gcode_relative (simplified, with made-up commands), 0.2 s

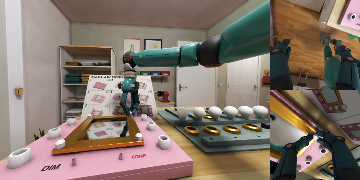R 574 -147 64, -3 2 -100, 52 -85 -4, 8, tips 0 -14 145, 12 11 147, -12 12 146. L 320 301 218, 0 0 -100, 0 -100 0, 126, tips 0 75 145, 12 -74 147, -12 -74 147. Base. Head -20 2. Camera 185 -31 173, 94 -34 -3, -34 -94 0

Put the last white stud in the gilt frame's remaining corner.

T1 G91 G1 X-0.5 Y0.1 Z-0.9 A0.0 B0.0 C0.0 S0.0
